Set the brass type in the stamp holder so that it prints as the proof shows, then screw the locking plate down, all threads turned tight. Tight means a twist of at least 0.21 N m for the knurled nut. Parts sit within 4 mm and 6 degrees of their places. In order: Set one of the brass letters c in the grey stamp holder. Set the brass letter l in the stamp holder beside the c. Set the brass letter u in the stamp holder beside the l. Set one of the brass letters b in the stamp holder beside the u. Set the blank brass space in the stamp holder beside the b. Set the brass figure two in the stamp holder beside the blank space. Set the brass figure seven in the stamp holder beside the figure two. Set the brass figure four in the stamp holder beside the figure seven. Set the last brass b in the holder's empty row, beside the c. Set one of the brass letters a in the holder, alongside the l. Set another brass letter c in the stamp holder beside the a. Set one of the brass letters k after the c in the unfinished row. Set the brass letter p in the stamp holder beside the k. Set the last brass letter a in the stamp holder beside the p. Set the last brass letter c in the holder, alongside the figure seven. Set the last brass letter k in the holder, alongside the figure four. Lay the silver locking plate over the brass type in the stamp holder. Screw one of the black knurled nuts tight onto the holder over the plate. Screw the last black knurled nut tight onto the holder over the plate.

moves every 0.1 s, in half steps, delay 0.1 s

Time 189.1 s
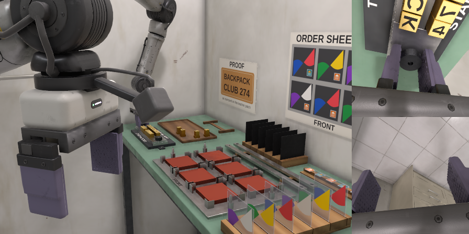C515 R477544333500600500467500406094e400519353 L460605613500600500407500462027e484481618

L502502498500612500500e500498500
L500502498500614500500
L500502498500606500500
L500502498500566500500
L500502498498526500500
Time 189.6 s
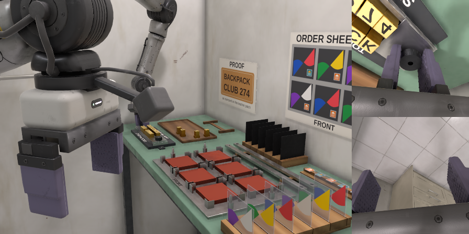C515 R477544333500600500467500406094e400519354 L460606613500600501416500555027e484482617

hold
L500502500500500500500
hold
hold
L500500500500492500510
L500500500500480500507
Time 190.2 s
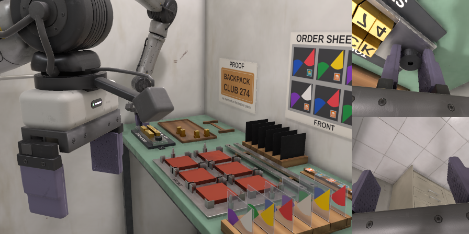C515 R477544333500600500467500406094e400519354 L460606613500600500419500559027e485482617

L500500500500444500500
L500500498500406500500
L500500498500388500500
L500500500500386500500
L500500502500386500500
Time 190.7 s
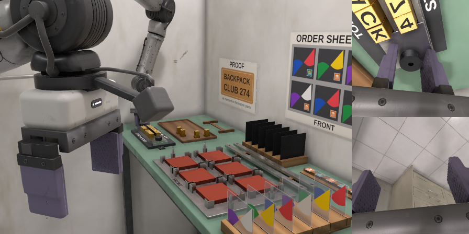C515 R477544333500600500467500406094e400519354 L460606612500600500400500503034e482481618

L500500500500386500500
L500500500500386500500
L500500500500386500500
L500500500500386500500
L500500500500386500500
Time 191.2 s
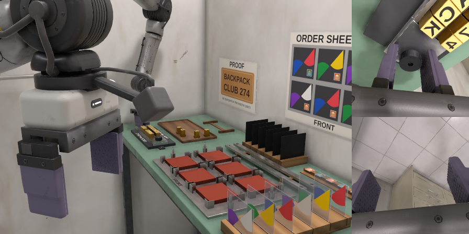C515 R477544333500600500467500406094e400519354 L460606612500600500447500415034e479480620

L500500500500386500500
L500500500500386500500
L500500500500386500500
L500500500500388500500
L500500502502386500500e496500502
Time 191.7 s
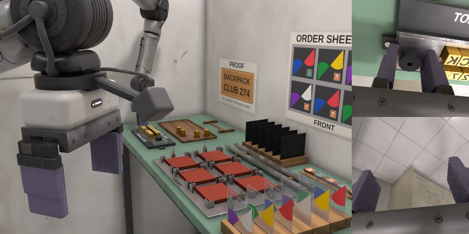C515 R477544333500600500467500406094e400519354 L460606612500600499547500412034e476480621

L500500500500386500500
L502500500500386500500
L498498500500386500500
L500500500500386500500
L500500500500386500500
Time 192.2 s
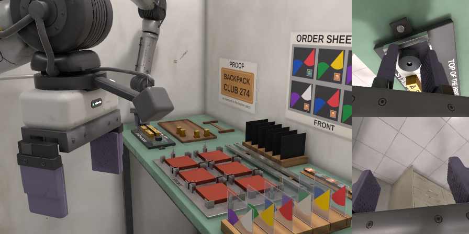C515 R477544333500600500467500406094e400519353 L460605613500600500600500496034e474479622

L500500500500386500500
L500500500500386500500
L500500500500386500500
L500500500500386500500
L498500498500386500500e486500503
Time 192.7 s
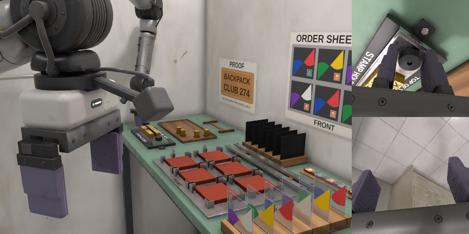C515 R477544333500600500467500406094e400519353 L460605613500600500553500585034e470479623

L498500498500396500466
L502500500500440500500
L500500502500494500500
L500500500500550500500
L500500500500590500500
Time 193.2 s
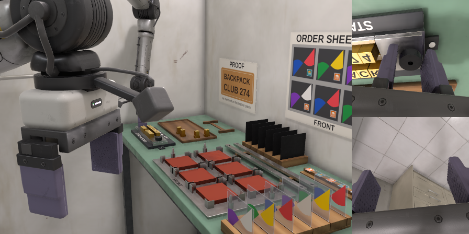C515 R477544333500600500467500406094e400519354 L460605612500600500488500599034e468479623

L502500500500608500500
L502500500500612500500
L502500500500612500500
L502500500500612500500
L502500500500612500500
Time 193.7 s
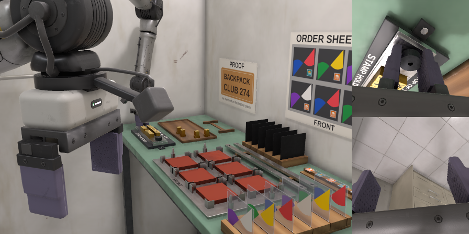C515 R476544333500600500467500406094e400519354 L460605612500600500567500575025e471479622

L502500500500612500500
L502500500500612500500
L500500500500612500500
L500500500500612500500
L500500500500612500500
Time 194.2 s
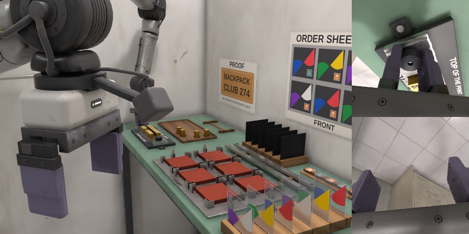C515 R476544333500600500467500406094e400519354 L460606612500600500598500481025e474479621

L500500500500612500500e519504493
L500500500500612500500
L500500500500612500500
L500500500500612500500
L500500500500612500500
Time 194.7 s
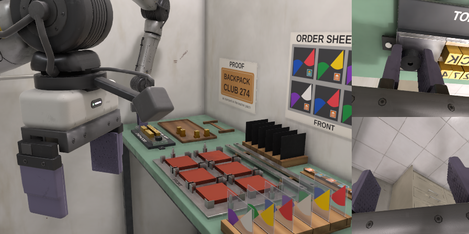C515 R477544333500600500467500406094e400519354 L460606612500600500535500406025e478480620

L500500500500612500500
L500500500500612500500
L500500500500612500500
L500500500500612500500
L500500500500612500500
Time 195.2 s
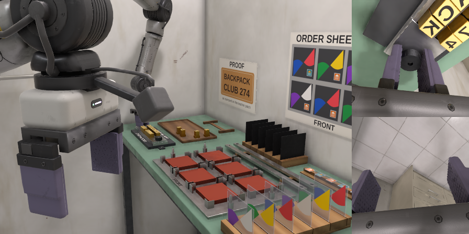C515 R477544333500600500467500406094e400519354 L460606612500600500430500429025e480480619

L500500500500612500500
L500500500500612500500
L500500500500612500500
L502500500500612500500
L502500500500612500500
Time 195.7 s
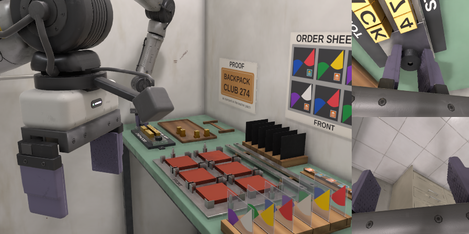C515 R477544333500600500467500406094e400519354 L460606612500600500403500523025e483481618

L502500500500604500500
L502500500500566500500
L502500500500526500500
hold
hold
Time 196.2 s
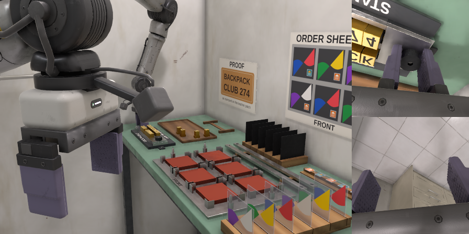C515 R476544333500600500467500406094e400519354 L460606612500600500441500581025e485482617

L502500500500492500510
L502500500500480500509
L502500500500444500500
L500500500500406500500
L498500502500388500500
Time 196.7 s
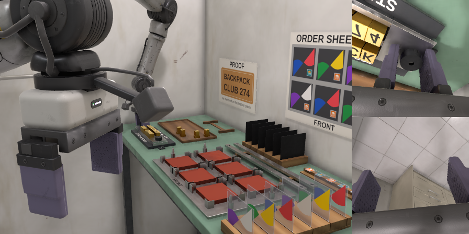C515 R477544333500600500467500406094e400519354 L460606612500600500427500568035e484482617

L498500502500386500500
L500500500500386500500
L500500500500386500500
L500500500500386500500
L500500500500386500500
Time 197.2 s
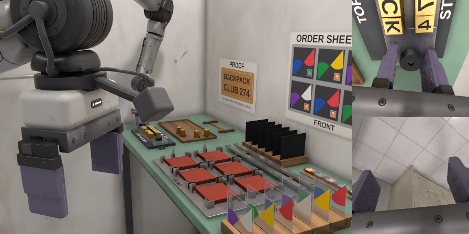C515 R477544333500600500467500406094e400519354 L460606612500600500404500472034e481481619

L500500500500386500500
L500500500500386500500
L500500500500386500500
L500500500500386500500
L500500500500386500500
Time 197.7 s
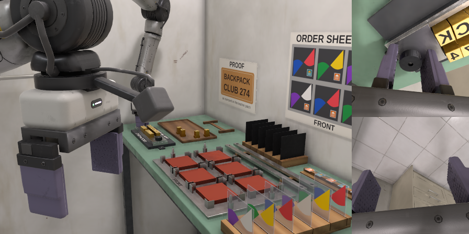C515 R477544333500600500467500406094e400519354 L460606612500600500476500403034e478480620

L500500500500386500500
L500500500500386500500
L500500500500386500500
L500500500500386500500
L500500500500386500500
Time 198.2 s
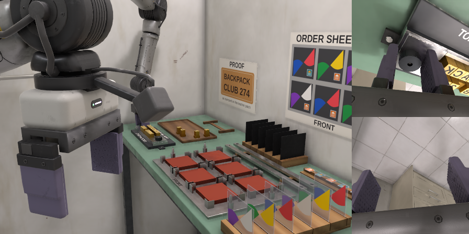C515 R477544333500600500467500406094e400519354 L460606612500600500572500431034e474480621

L500500500500386500500e496498502
L500500500500386500500
L502500500500386500500
L498500500500386500500
L498500500500386500500
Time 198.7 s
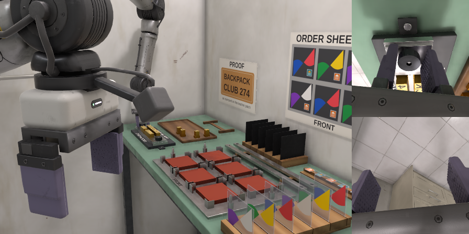C515 R477544333500600500467500406094e400519353 L460606613500600500596500528034e472479622

L500500500500386500500
L500500500500388500500
L500500500500396500466
L500500500500438500500
L500500500500492500500
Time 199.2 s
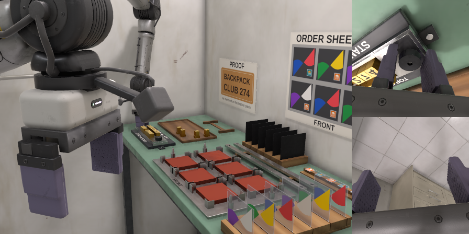C515 R477544333500600500467500406094e400519353 L460606612500600500535500594034e468479623

L502500500500548500500
L500500500500588500500
L500500500500604500500
L500500500500606500500
L500500500500606500500
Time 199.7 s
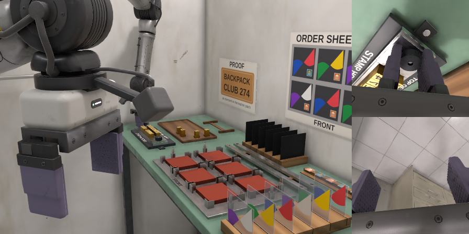C515 R477544333500600500467500406094e400519353 L460606612500600500565500576025e470479623

L500500500500606500500
L500500500500606500500
L500500500500606500500
L502500500500606500500
L502500500500606500500
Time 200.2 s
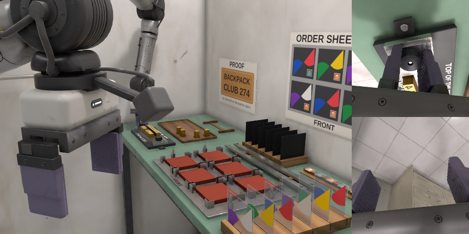C515 R477544333500600500467500406094e400519353 L460606612500600500599500489025e473479622

L502500500500606500500
L502500500500606500500
L502500500500606500500
L502500500500606500500
L502500500500606500500
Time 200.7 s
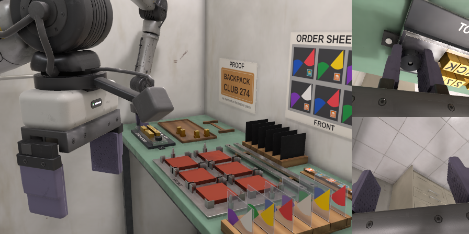C515 R476544333500600500467500406094e400519353 L460606612500600500547500412025e475480621

L502500500500606500500e519502493
L502500500500606500500
L502500500500606500500
L502500500500606500500
L502500500500606500500
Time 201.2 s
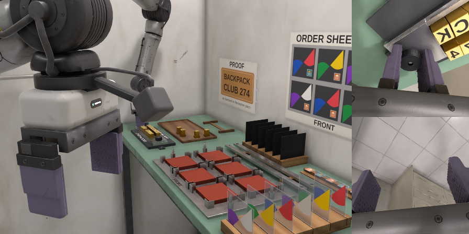C515 R476544333500600500467500406094e400519353 L460606612500600500453500412025e479480620

L502500500500606500500
L502500500500606500500
L502500500500606500500
L502500500500606500500
L500500500500606500500
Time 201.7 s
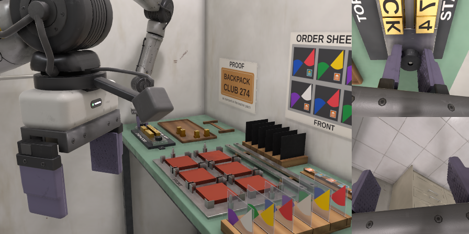C515 R476544333500600500467500406094e400519353 L460606612500600500401500489025e481481619

L500500500500606500500
L500500500500606500500
L500500500500598500500
L500500500500562500500
L500500500500524500500
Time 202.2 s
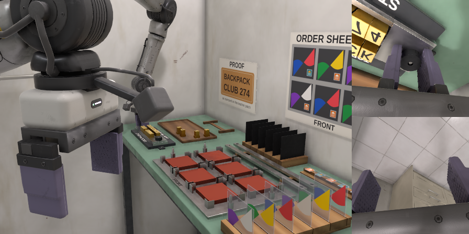C515 R477544333500600500467500406094e400519354 L460606612500600500428500569025e484482617

hold
hold
L500500500500494500510
L500500500500480500509
L500500500500444500500
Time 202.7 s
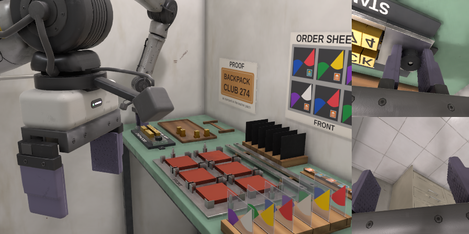C515 R477544333500600500467500406094e400519354 L460606612500600500441500581025e485482617

L500500500500408500500
L500500500500388500500
L500500500500386498500
L500500500500386500500
L500500500500386500500
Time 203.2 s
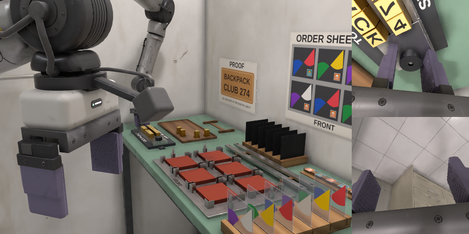C515 R477544333500600500467500406094e400519354 L460606612500600500403500525034e482481618

L502500500500386500500
L500500500500386500500
L500500500500386500500
L500498500500386500500
L500498500500386500500e496498502
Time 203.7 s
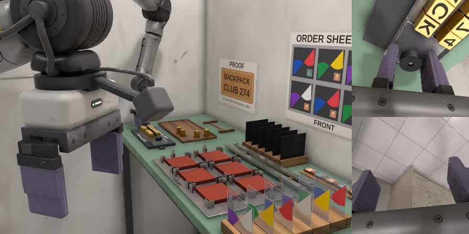C515 R477544333500600500467500406094e400519354 L460606612500600500430500429034e479481620

L500500500500386500500
L502502500500386498500
L498500502500386500500
L498500500500386500500
L500500500500386500500
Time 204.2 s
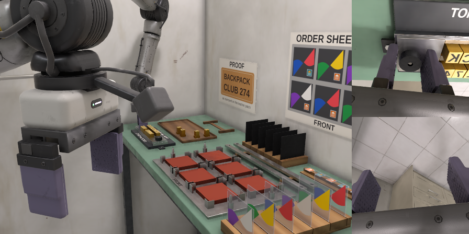C515 R477544333500600500467500406094e400519354 L460606612500600500536500407034e476480621

L500500498500384500500
L500500500500386500500
L500500500500386500500
L500500500500386500500
L500500500500388500500
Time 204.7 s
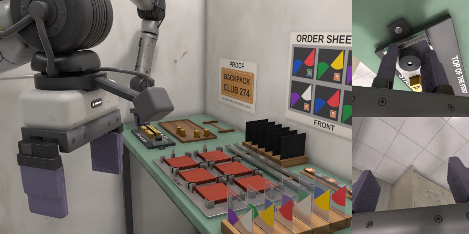C515 R477544333500600500467500406094e400519354 L460606612500600500599500485034e473480622

L500500500500386500500
L500500500500386500500
L500500500500386500500e490498503
L500500500500388500500
L500500500500396500466
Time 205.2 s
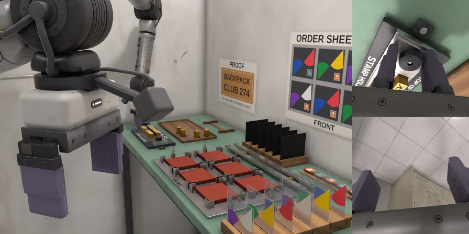C515 R477544333500600500467500406094e400519354 L460606612500600500562500578034e469479623

L500500500500438500500
L500500500500494500500
L502500500500552500500
L500500500500592500500
L500500500500610500500
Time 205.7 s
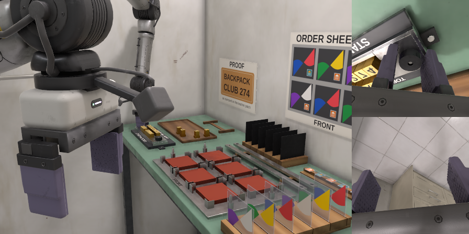C515 R477544333500600500467500406094e400519353 L460606612500600500527500596034e468479623

L500500500500614500500
L500500500500614500500
L500500500500614500500
L500500500500614500500
L500500502500614500500
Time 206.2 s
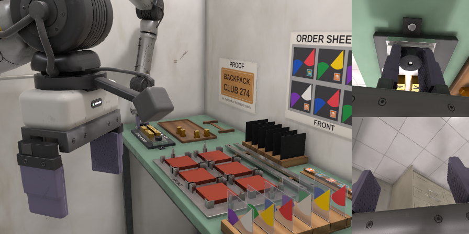C515 R477544333500600500467500406094e400519353 L460606612500600500598500519027e472480622

L502500502500614500500
L502500500500614500500
L502500500500614500500
L502500500500612500500
L502500500500612500500
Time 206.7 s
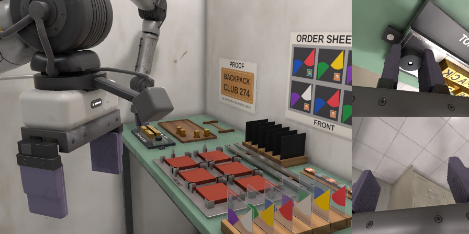C515 R476544333500600500467500406094e400519353 L460606612500600500573500431027e475480621

L502500500500614500500
L502500500500614500500
L502500500500614500500e519502493
L502500500500614500500
L502500500500614500500
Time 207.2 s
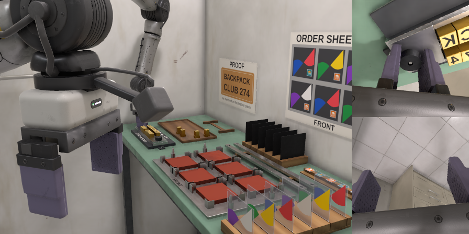C515 R476544333500600500467500406094e400519353 L460606612500600500468500405027e478481620

L502500500500614500500
L502500500500614500500
L502500500500614500500
L502500500500614500500
L502500500500614500500
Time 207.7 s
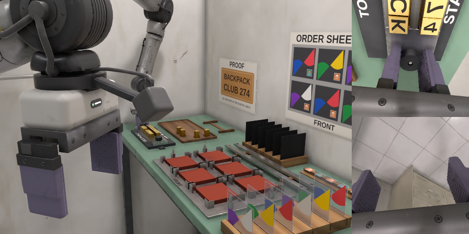C515 R476544333500600500467500406094e400519353 L460606613500600500402500480027e481481619

L500500500500612500500
L500500500500612500500
L500500500500606500500
L500500500500568500500
L500500500500526500500
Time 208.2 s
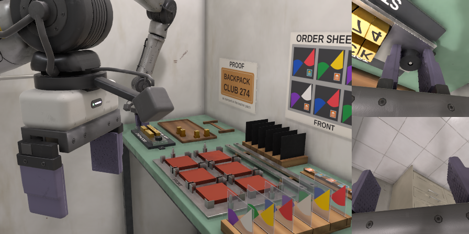C515 R477544333500600500467500406094e400519353 L460606612500600500432500573027e484482617

hold
hold
L500500500500494500510
L500500500500480500507
L500500500500444500500
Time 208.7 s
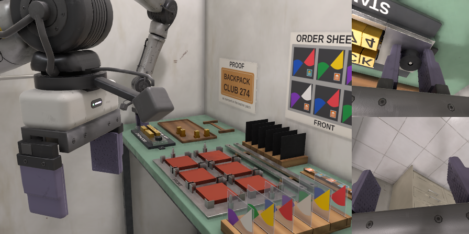C515 R477544333500600500467500406094e400519353 L460606612500600500440500580027e485482617

L500500500500408500500
L500500500500390500500
L500500500500386500500
L500500500500386500500
L500500500500386500500
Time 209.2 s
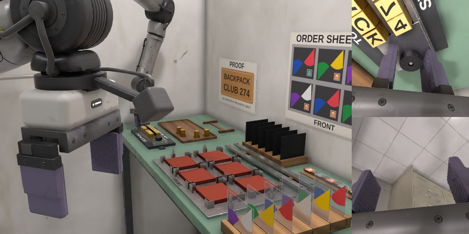C515 R477544333500600500467500406094e400519353 L460606612500600500403500524034e482481618

L500500500500386500500
L500500500500386500500e496498502
L500500500500386500500
L502500498500386498500
L498500500500386500500
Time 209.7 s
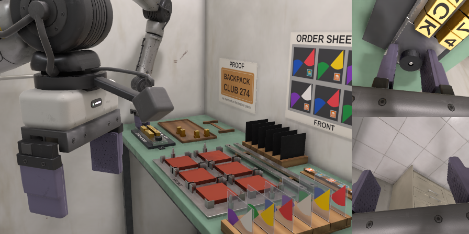C515 R477544333500600500467500406094e400519353 L460606612500600500438500421034e479481619

L498500500500386500500
L500500502500386500500
L500498500500386500500
L500498500500386500500
L502500500500386500500
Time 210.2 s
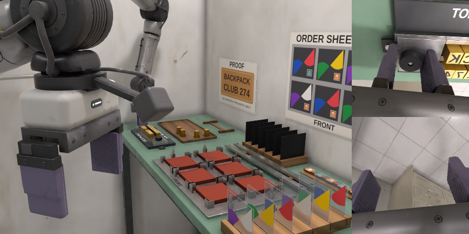C515 R477544333500600500467500406094e400519354 L460606612500600500537500407034e476480621

L500500500500386500500
L500500500500386500500
L500500500500386500500
L500500500500386500500
L500500500500386500500
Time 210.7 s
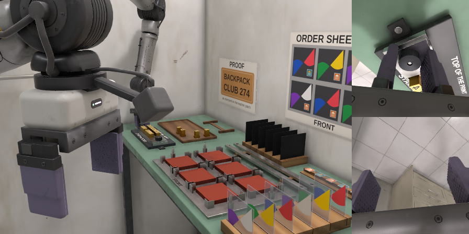C515 R477544333500600500467500406094e400519354 L460606612500600500599500486034e473480622

L500500500500386500500
L500500500500386500500
L500500500500386500500e488498503
L500500500500386500500
L500500500500396500500
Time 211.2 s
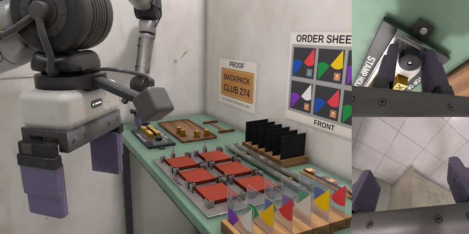C515 R477544333500600500467500406094e400519353 L460606612500600500561500579034e469479623

L498500500500434500500
hold
hold
L500500500500500500466
hold
